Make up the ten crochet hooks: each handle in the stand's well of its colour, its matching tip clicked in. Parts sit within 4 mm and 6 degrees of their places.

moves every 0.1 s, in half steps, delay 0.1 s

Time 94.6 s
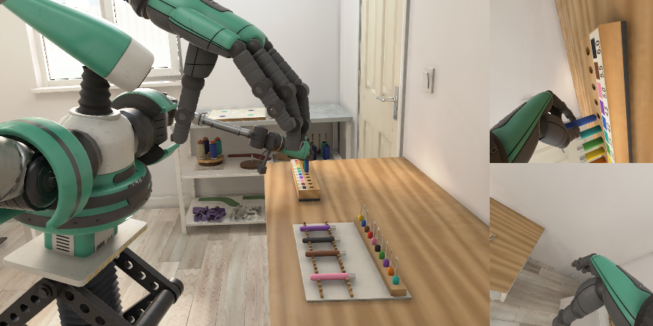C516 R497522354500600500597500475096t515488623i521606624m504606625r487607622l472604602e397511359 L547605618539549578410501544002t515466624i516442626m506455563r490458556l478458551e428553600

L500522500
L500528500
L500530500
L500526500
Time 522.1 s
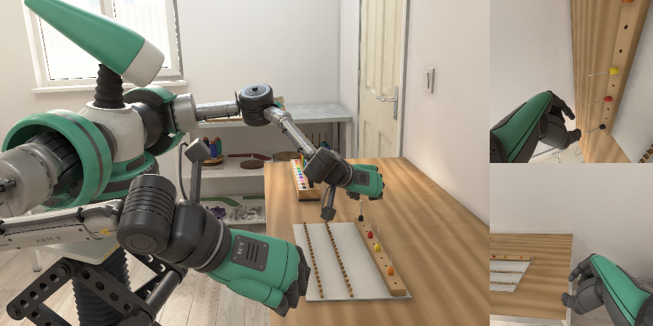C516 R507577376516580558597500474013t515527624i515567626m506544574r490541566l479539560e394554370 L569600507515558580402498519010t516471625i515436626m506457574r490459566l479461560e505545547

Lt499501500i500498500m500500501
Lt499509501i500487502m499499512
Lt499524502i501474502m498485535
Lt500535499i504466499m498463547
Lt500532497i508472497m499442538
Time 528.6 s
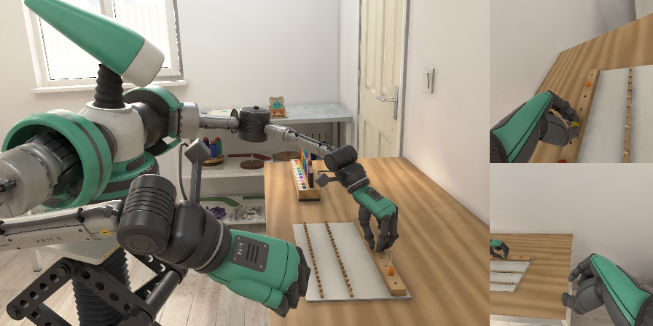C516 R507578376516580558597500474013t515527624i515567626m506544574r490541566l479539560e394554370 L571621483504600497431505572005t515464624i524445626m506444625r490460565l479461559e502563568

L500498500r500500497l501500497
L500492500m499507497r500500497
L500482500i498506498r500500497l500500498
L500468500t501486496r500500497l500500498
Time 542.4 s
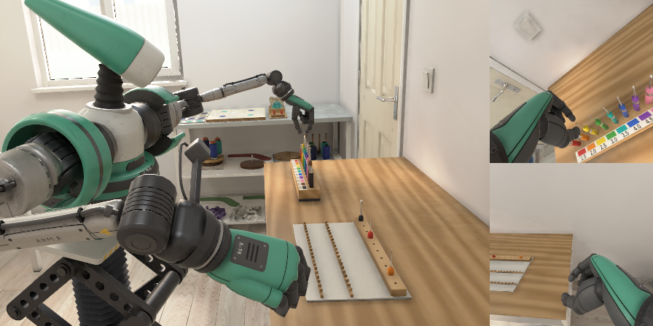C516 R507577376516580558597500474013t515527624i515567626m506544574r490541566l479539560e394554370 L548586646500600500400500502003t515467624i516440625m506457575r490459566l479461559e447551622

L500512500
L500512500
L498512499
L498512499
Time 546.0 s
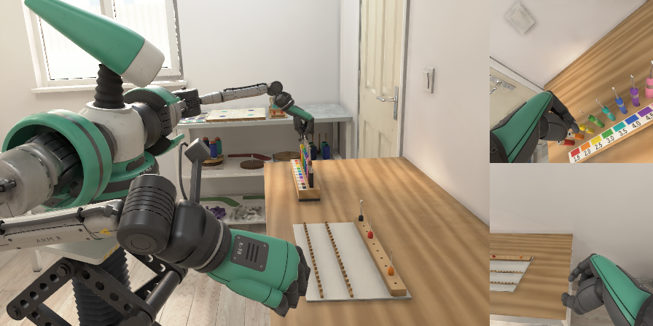C516 R507577376516580558597500474013t515527624i515567626m506544574r490541566l479539560e394554370 L548595646500600500400500502000t509443616i521468614m506455570r490460562l479461555e445552622

Lt510478486m500500497l500499498
Lt509482489i503510493m500500497r500499497l500499498
Lt504521508i496478511m500503505r500500507l500501506
Lt504520508i497481511m500504505
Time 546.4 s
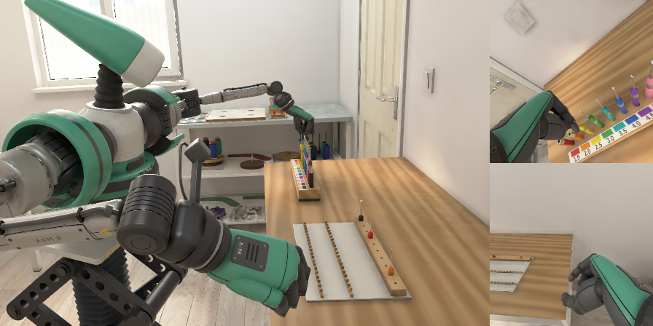C516 R507577376516580558597500474013t515527624i515567626m506544574r490541566l479539560e394554370 L548595646500600500400500502000t510440615i520467615m506452570r490460559l479460553e445552622

Lt504519508i498483509
Lt505513505
hold
Lt505508503i500491503
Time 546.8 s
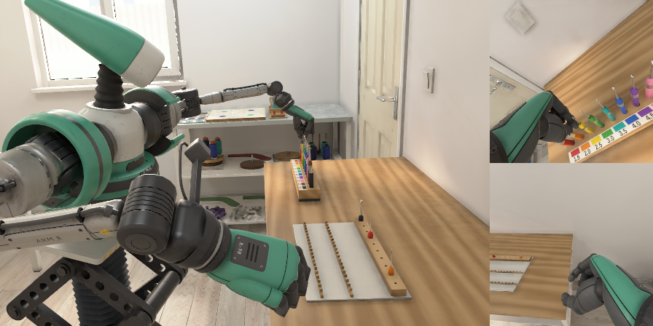C516 R507577376516580558597500474013t515527624i515567626m506544574r490541566l479539560e394554370 L548595646500600500400500502000t508452620i519457623m506456575r490460566l478461559e445552622

hold
Lt504506503
Li501491503
hold
Lt504508501i501494502m500500499r500500499
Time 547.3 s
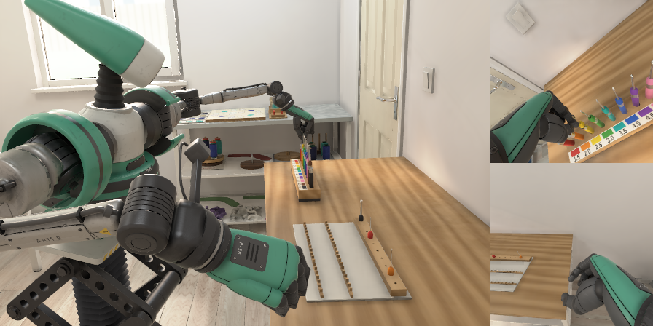C516 R507577376516580558597500474013t515527624i515567626m506544574r490541566l479539560e394554370 L548595646500600500400500502000t508454621i519455624m506456575r490460566l478461560e445552622

Li501495502l501500499
Lt503506501i501496502m500500498r500500498
Lt503504501i502496502m500500498r500500498l501500498
Lt502503501i501496501r500500499l500499499
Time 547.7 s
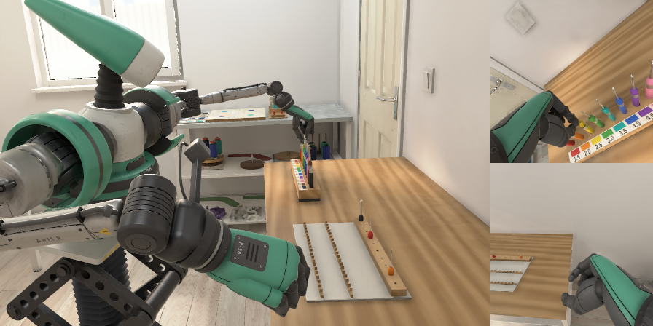C516 R507577376516580558597500474013t515527624i515567626m506544574r490541566l479539560e394554370 L548595646500600500400500502000t510459621i520453625m506456573r490460565l479461559e445552622

Lt501507501i500491502m500500501r500500501l500500501
Lt501510501i499486502m500500502
Lt501508501i498486501
Lt501504501i497489500r500500501
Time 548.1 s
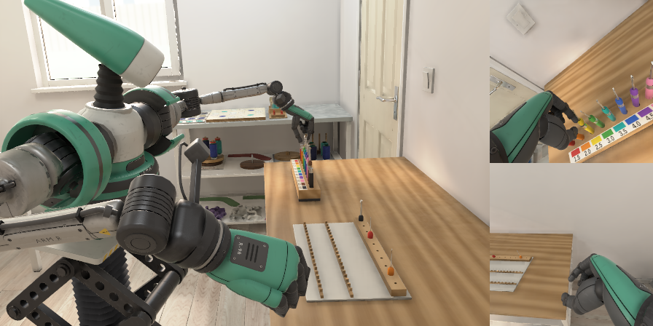C516 R507577376516580558597500474013t515527624i515567626m506544574r490541566l479539560e394554370 L548595646500600500400500502002t512467623i520443626m506456574r490460565l479461559e445552622

Lt501501501i497495500
Lt502499501i499500500
Li499502500
Li499502499
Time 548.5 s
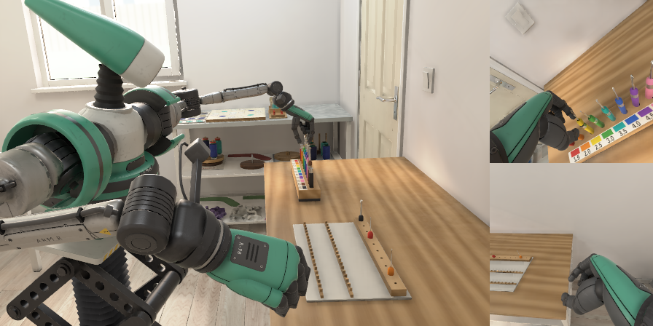C516 R507577376516580558597500474013t515527624i515567626m506544574r490541566l479539560e394554370 L548595646500600500400500502008t513469624i518436626m506456574r490460566l479461559e445552622

hold
L500500500
Lt501500500i499500500
hold
Li499500500
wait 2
L501498496
L504498495
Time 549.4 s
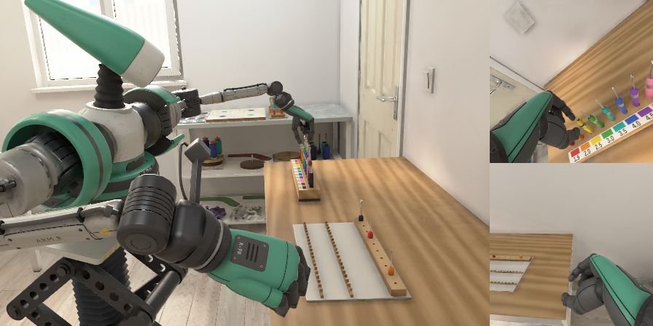C516 R507577376516580558597500474013t515527624i515567626m506544574r490541566l479539560e394554370 L548595646500600500400500502006t515468624i516438625m506456574r490460566l479461559e445552622

L507498492
L506500490t500499500
L504500491
L502500494
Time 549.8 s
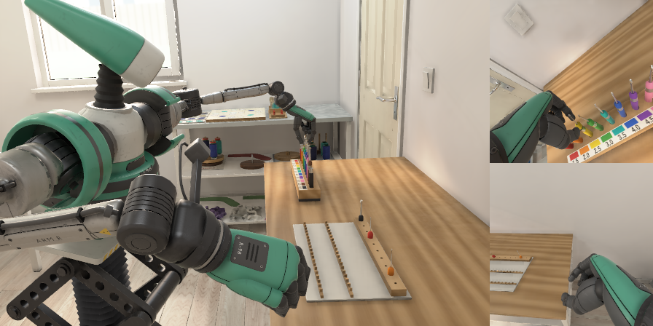C516 R507577376516580558597500474013t515527624i515567626m506544574r490541566l479539560e394554370 L550595644500600500400500502005t515468624i516438625m506456574r490460566l479461559e446552622

hold
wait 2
Lt500496500i500504500
hold
Lt500496500i500504500
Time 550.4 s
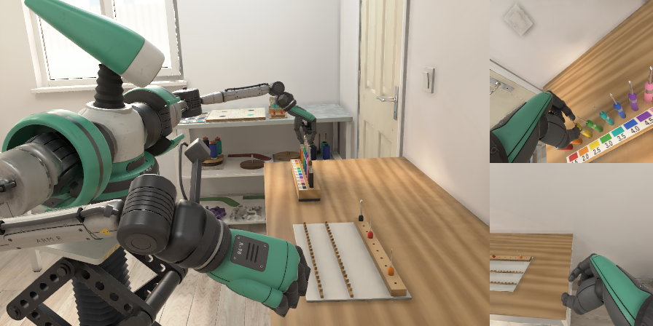C516 R507577376516580558597500474013t515527624i515567626m506544574r490541566l479539560e394554370 L550595643500600500400500502005t515467624i516438625m506456574r490460566l479461559e446552622

Lt500496500i500505500
Lt500496500
Lt500496500i500505500
Lt500496500i501505500
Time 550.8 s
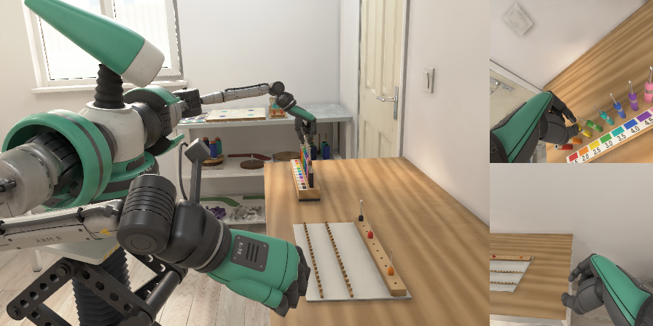C516 R507577376516580558597500474013t515527624i515567626m506544574r490541566l479539560e394554370 L550595643500600500400500502000t515462624i516443626m506456574r490460566l479461559e446552622

Lt500498499i500504499
Lt501494498i502508497m500500498r500500498l500499499
Lt501490496i502510496m500500497r500500497l501500497
hold
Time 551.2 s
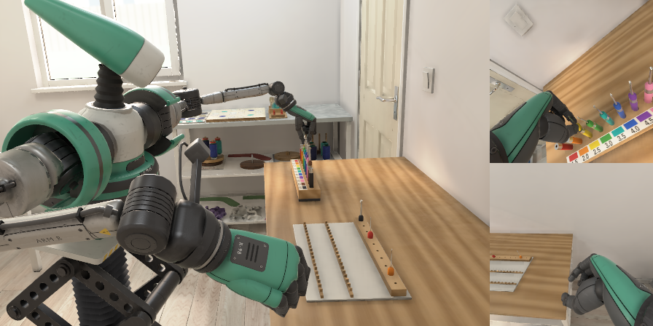C516 R507577376516580558597500474013t515527624i515567626m506544574r490541566l479539560e394554370 L550595643500600500400500502000t515460625i516446626m506456574r490460566l479461559e446552622

Lt501489496i501510496m500500497r500500497l501500497
Lt503492498i501507498m500500497r500500497l501500497
Lt503496499i501505498m500500497
Lt503497500i501504499m500500497r500500497l500500498
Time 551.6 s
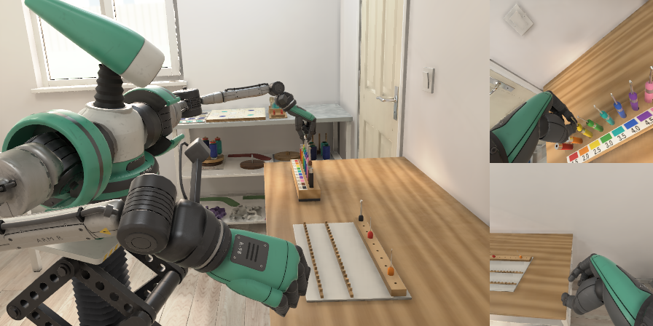C516 R507577376516580558597500474013t515527624i515567626m506544574r490541566l479539560e394554370 L550595643500600500400500502000t513456623i517450625m506456570r490460562l479461556e446552622

Lt503497499m500500497l500499499
Lr500499498l500499499
Lt503495499i501506498m500499498l500499499
Lt503494498i501507497m500499498r499499498l500499499
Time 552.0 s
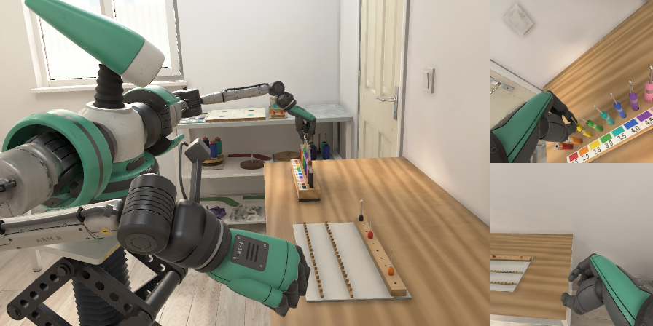C516 R507577376516580558597500474013t515527624i515567626m506544574r490541566l479539560e394554370 L550595643500600500400500502000t513456623i517450625m506456567r490460559l479460554e446552622

Lt503493497i501509496m500499498l500499499
Lt503491497i501510496m500500498r500499498l500499499
Lt504493497i501508496m500500499r500499500
Lt504499500i500502499m500500502r500500503l501501502
Lt504506501i499494501m500502508r500501504l500501503
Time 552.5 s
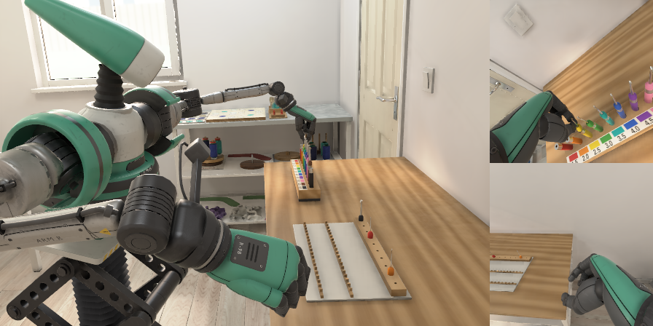C516 R507577376516580558597500474013t515527624i515567626m506544574r490541566l479539560e394554370 L550595643500600500400500502000t511456623i517451624m506455564r490459557l478459552e446552622

Lt504508501i499491501m500501509r500501508l501502507
Lt503509501l500501505
Lt503507501m500500503l500501504
Lm500500502
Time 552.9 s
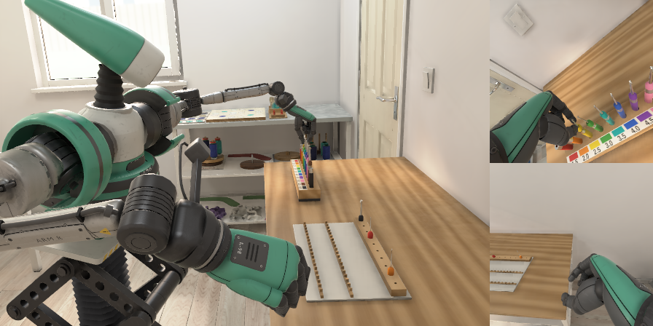C516 R507577376516580558597500474013t515527624i515567626m506544574r490541566l479539560e394554370 L550595643500600500400500502000t514463624i516444625m506456572r490460565l479461558e446552622

Lt500500501
Lt500499500
L500498500
L498496499t500499500
L496496499
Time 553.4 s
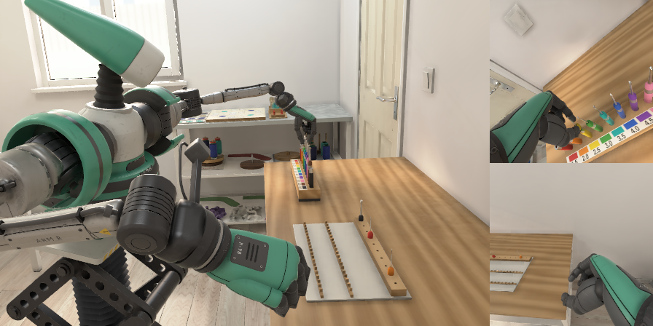C516 R507577376516580558597500474013t515527624i515567626m506544574r490541566l479539560e394554370 L550595643500600500400500502001t515465624i516442625m506456574r490460566l478461559e446552622

L494498498
hold
L498500499
L498500499
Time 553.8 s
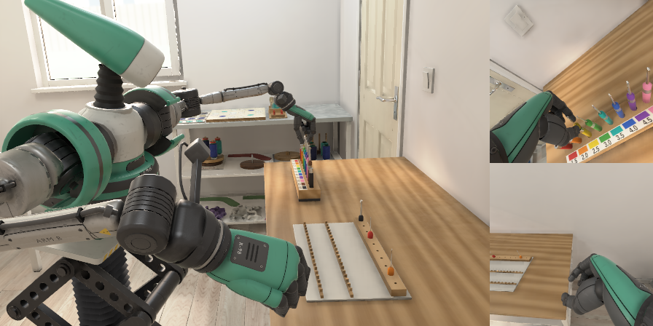C516 R507577376516580558597500474013t515527624i515567626m506544574r490541566l479539560e394554370 L549595643500600500400500502001t515465625i516442625m506456574r490460566l478461559e445552622

hold
hold
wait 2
L502500501t500498500
L503502503t500493498i500506498m500500499r500500499l501500499
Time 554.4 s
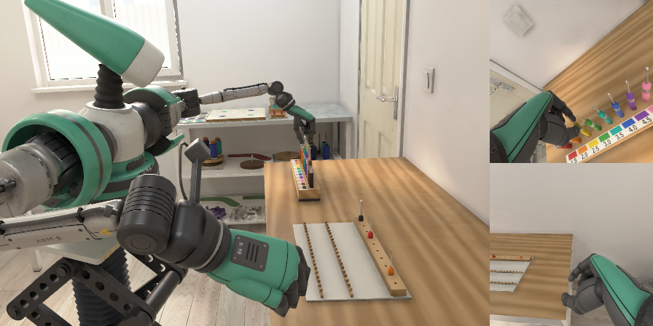C516 R507577376516580558597500474013t515527624i515567626m506544574r490541566l479539560e394554370 L549595643500600500400500502001t515465625i516442625m506456574r490460566l478461559e445552622

L503502503t500498500i500501500m500501500r500501500l501500500
Lt500495498i500504499m500500499r500500499
Lt501489496i502509496m500500498r500500498l500499498
Lt502481492i503517492m500500497r500500497l500500497
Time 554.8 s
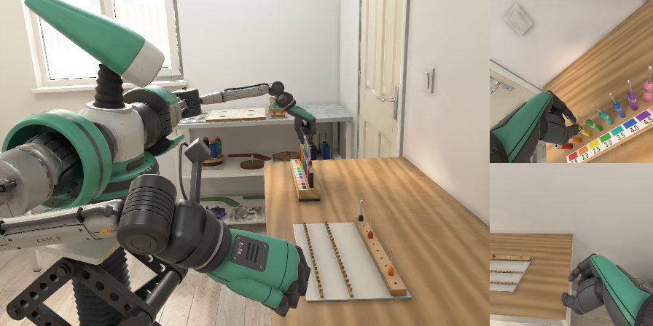C516 R507577376516580558597500474013t515527624i515567626m506544574r490541566l479539560e394554370 L549595643500600500400500502000t515461624i516444625m506457574r490460566l479461559e446552622

L500500500i503517493m500500497r500500497
L500502500t502483493m500500497r500500497l501500498
L500504500t501492497i501507498m500500497r500500497l501499498
L500504500t501496499i501503499m500500497r500500497l501499498
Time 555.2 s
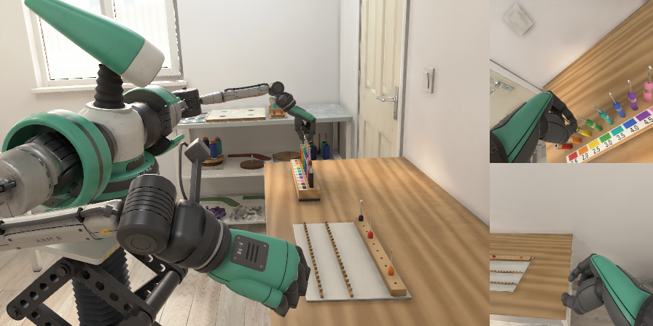C516 R507577376516580558597500474013t515527624i515567626m506544574r490541566l479539560e394554370 L549595643500600500400500502000t515456622i517449623m506456571r490460563l479461556e446552622

Lt501496499i500503499m500500497r500500497l500500498
Lt501497499i500502499m500500497l500500498
Lt500505502i499496502m500500507r500500504l500501504
Lm500500509
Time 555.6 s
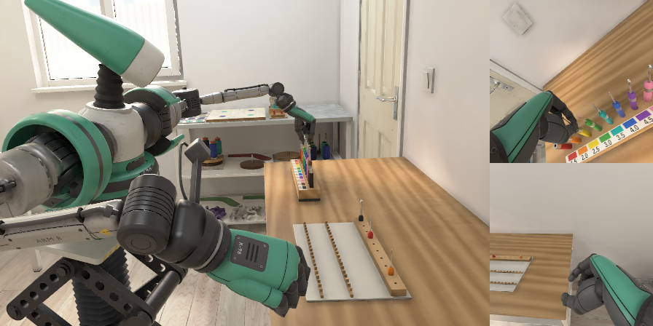C516 R507577376516580558597500474013t515527624i515567626m506544574r490541566l479539560e394554370 L549596643500600500400500502000t515458623i517447624m506456567r490460559l479460553e446552622

hold
Lm500500502r500500502l500500503
Lr500500502
Lm500500499
Lr500500502
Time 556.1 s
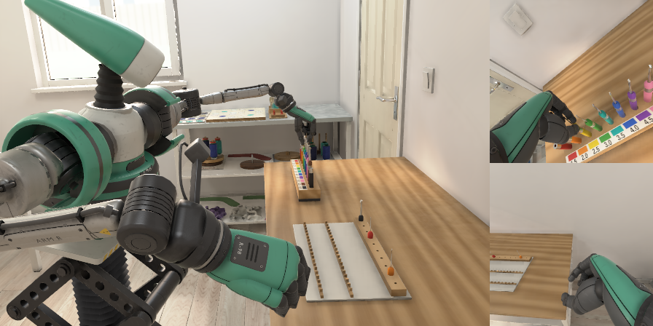C516 R507577376516580558597500474013t515527624i515567626m506544574r490541566l479539560e394554370 L550596643500600500400500502000t515462625i516444626m506457575r490460565l479461559e446552622

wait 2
L500496500
L499494502
L499494504
L498498506
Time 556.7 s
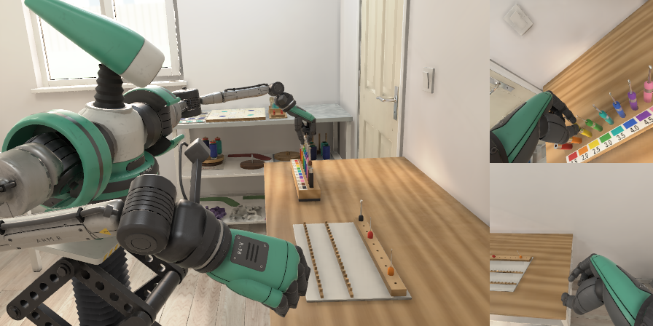C516 R507577376516580558597500474013t515527624i515567626m506544574r490541566l479539560e394554370 L550595643500600500400500502000t515462625i516444626m506456574r490460566l479461560e446552622

hold
L499502504
L499502504
L499504502
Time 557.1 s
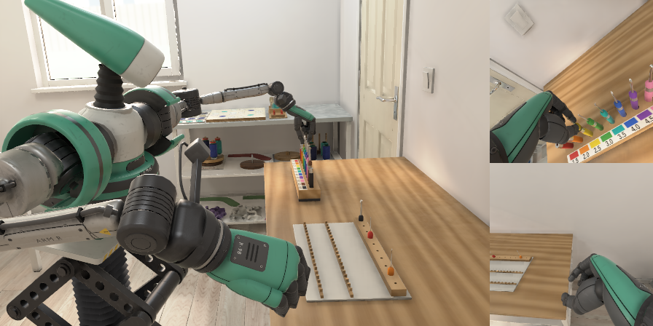C516 R507577376516580558597500474013t515527624i515567626m506544574r490541566l479539560e394554370 L549595644500600500400500502000t515462625i516444626m506456574r490460566l479461560e446552622

L499506502
hold
L500504500
hold
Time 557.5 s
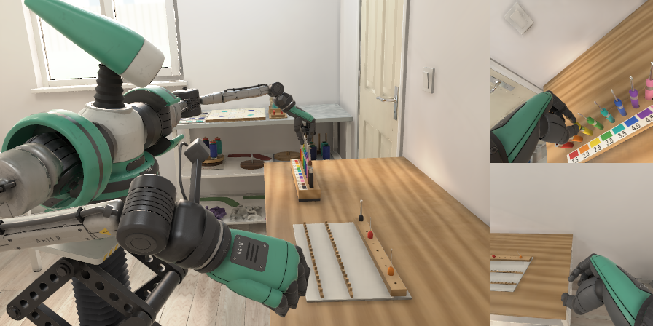C516 R507577376516580558597500474013t515527624i515567626m506544574r490541566l479539560e394554370 L549596645500600500400500502000t515462625i516444626m506456574r490460566l479461560e446552622

L500502500
Li500501499
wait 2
Lt501500499
hold
Lt501499499
L500498500t500494499i500504499m500500498r500499498l500500499
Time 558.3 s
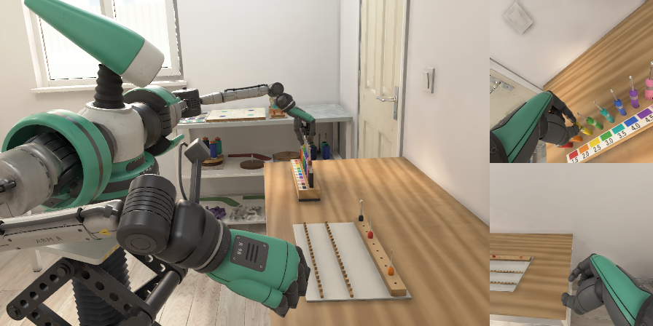C516 R507577376516580558597500474013t515527624i515567626m506544574r490541566l479539560e394554370 L549596644500600500400500502000t515463624i516444625m506456574r490460566l479461560e446552622

L500494500t500493499i501504499m500500497r500500497l500500497
L500492500m500500497
Li501504499m500500497r500500497
Lt500498499m500500497r500500497l501499498
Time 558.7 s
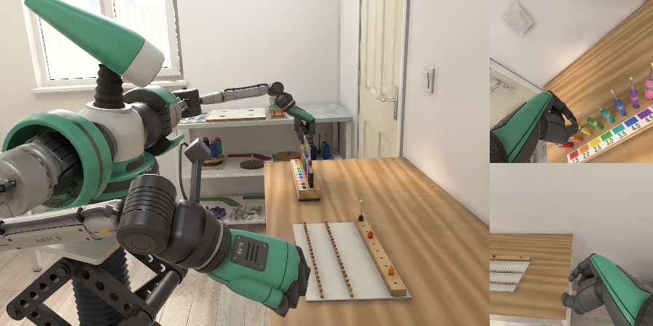C516 R507577376516580558597500474013t515527624i515567626m506544574r490541566l479539560e394554370 L549595645500600500400500502000t515459624i516445625m506456572r491460564l479461557e446552622

L501500498m500500497
Lr499499498
Li500503499l500499499
hold
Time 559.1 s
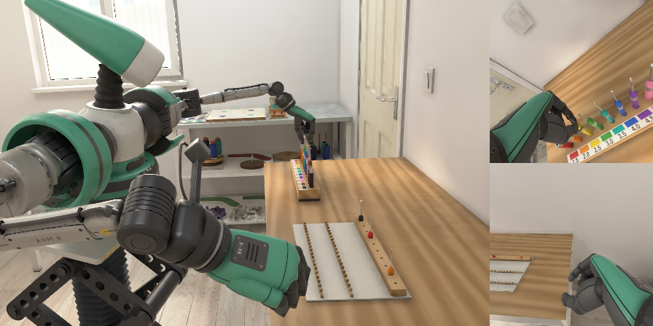C516 R507577376516580558597500474013t515527624i515567626m506544574r490541566l479539560e394554370 L549595644500600500400500502000t515460624i517446625m506456569r491460561l479460555e446552622

hold
hold
L499498504
L497498507
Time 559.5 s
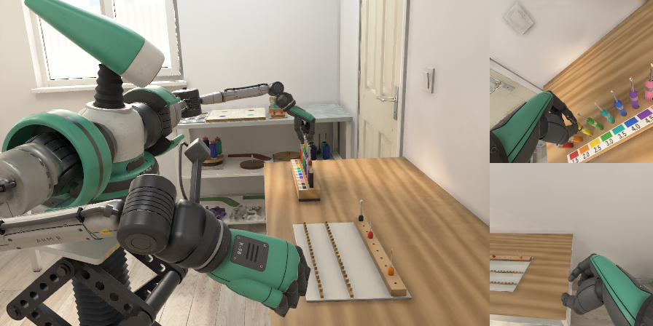C516 R507577376516580558597500474013t515527624i515567626m506544574r490541566l479539560e394554370 L549595644500600500400500502000t515460624i516446625m506456568r490459560l479459555e446552622

L494500510
L493500512
L493500512
L494498510
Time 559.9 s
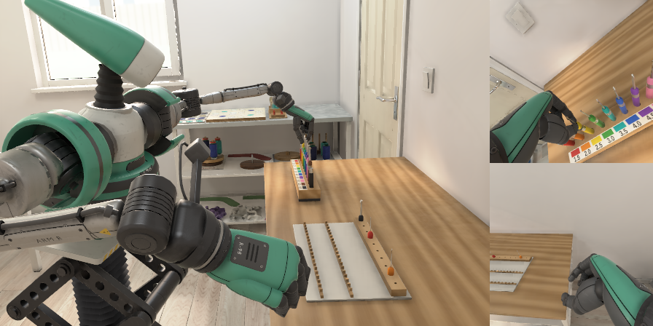C516 R507577376516580558597500474013t515527624i515567626m506544574r490541566l479539560e394554370 L548595646500600500400500502000t515460624i516446625m506456568r490459560l479459555e446552622

L495498507
L497498503
L499500502t500497499
L500500500t501496499i501503499m500500499
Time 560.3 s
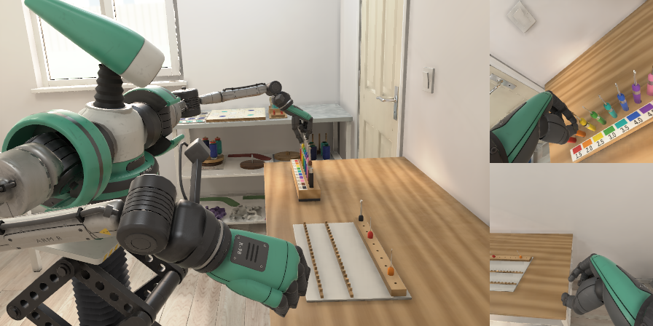C516 R507577376516580558597500474013t515527624i515567626m506544574r490541566l479539560e394554370 L547595648500600500400500502000t515459623i517447625m506456568r490459560l479459555e445552622

L501500496t500498501i500502501m500500506r500501506l500502505
L503500493
L503500493t500500501i500502500
L503498493t501494498i501507498m500500501r500500501l500500501
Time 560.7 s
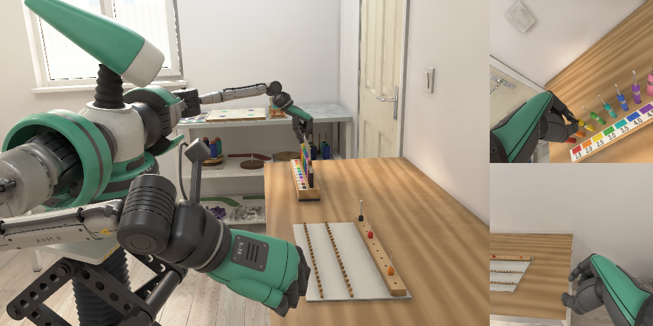C516 R507577376516580558597500474013t515527624i515567626m506544574r490541566l479539560e394554370 L547595648500600500400500502000t515459624i516446626m506456571r490460563l479461557e445551622

Lt501494498i501506498m500500498r500499498l501499498
Li501503499m500500497
Lr500499498
Lt501496499i500501500m500501500
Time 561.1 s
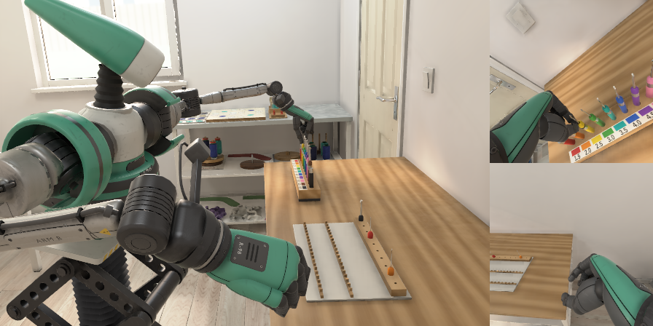C516 R507577376516580558597500474013t515527624i515567626m506544574r490541566l479539560e394554370 L548595646500600500400500502000t514460625i517449625m506456572r490459564l479461558e445551622

Lt501497499i499500500m500500501r500500501l500500501
Lt500496499i500501500m500500502
Lt501493498i501504498m500499500r500501500l500501500
Li501505498m500500498r500500498l500500498
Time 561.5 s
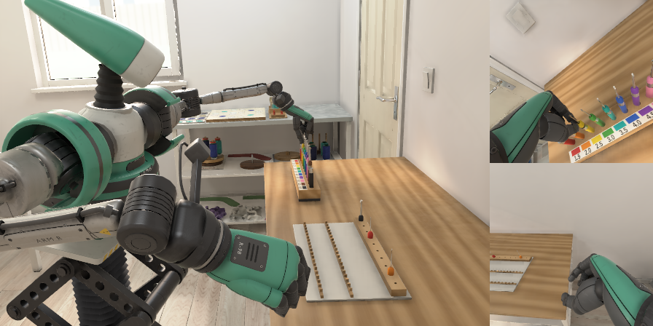C516 R507577376516580558597500474013t515527624i515567626m506544574r490541566l479539560e394554370 L548595646500600500400500502000t515460625i516448626m506456572r490459564l479460558e445551622

Lm500500497r500500497
Lm500500497l500499498
Lt501495498
Lt500500499i500501500m500500501r500500501l501500500
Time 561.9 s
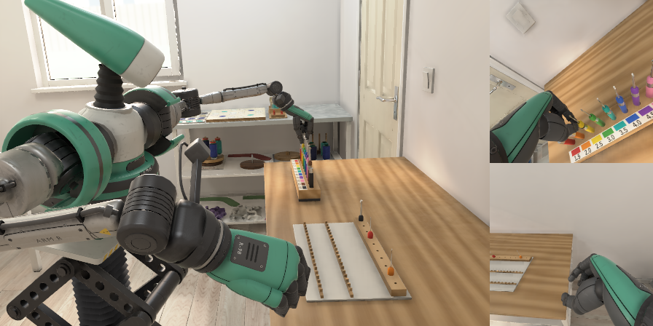C516 R507577376516580558597500474013t515527624i515567626m506544574r490541566l479539560e394554370 L548595646500600500400500502000t515459625i517448626m506456570r490460562l478460556e445551622

Lt500507500i499493501m500500503r500500502l501501502
Lt500511500i499489500m500500505r500499503l501501503
Lr500500502
Lr500500502l500500502
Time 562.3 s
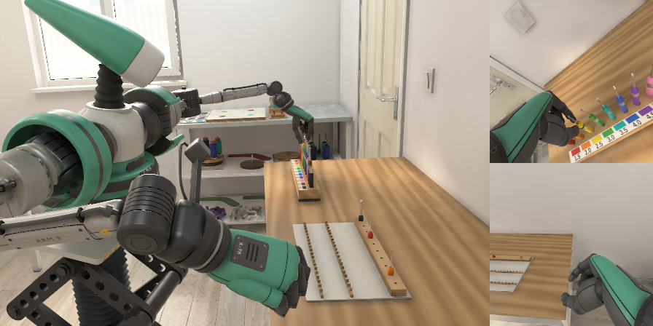C516 R507577376516580558597500474013t515527624i515567626m506544574r490541566l479539560e394554370 L548595646500600500400500502002t515466624i516441626m506456573r490459564l479461558e445551622

Lt500502500
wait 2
Lt500499500
hold
L500500496
L497502490
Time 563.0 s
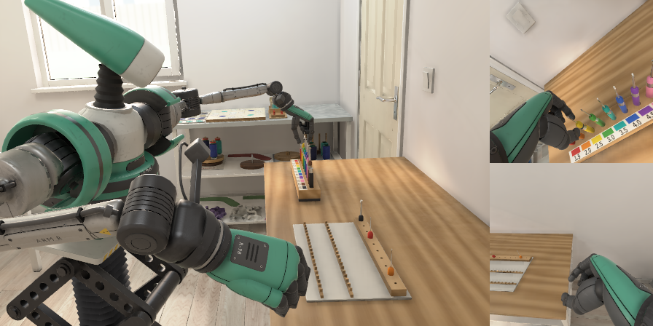C516 R507577376516580558597500474013t515527624i515567626m506544574r490541566l479539560e394554370 L548595646500600500400500502007t515469624i516437626m506456574r490459566l479461559e445551622

L497504490
L499506493
L500504496
L499502497
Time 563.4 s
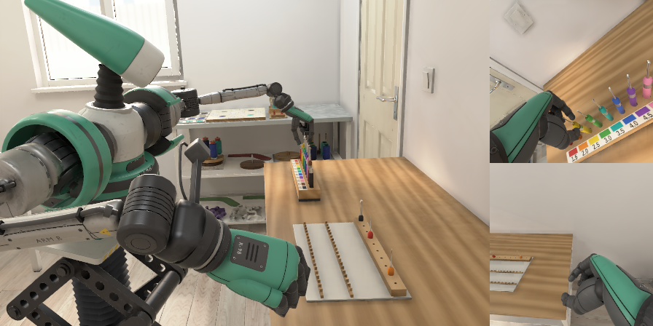C516 R507577376516580558597500474013t515527624i515567626m506544574r490541566l479539560e394554370 L548596644500600500400500502007t515469624i516437626m506456574r490459566l479461559e444551622

hold
hold
L499500502
hold
L500500500
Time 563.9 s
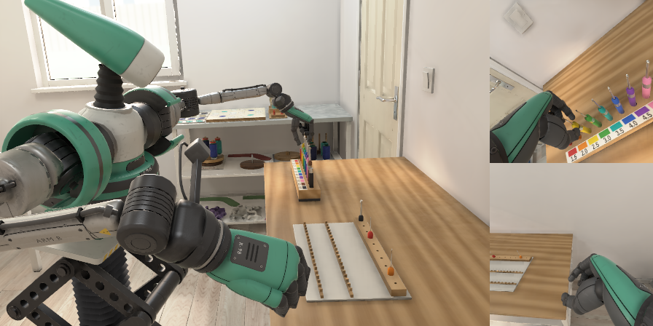C516 R507577376516580558597500474013t515527624i515567626m506544574r490541566l479539560e394554370 L548596644500600500400500502007t515469624i516437626m506456574r490459566l479461559e444551622

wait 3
L501500503
L502500505
L500500504
L501500503
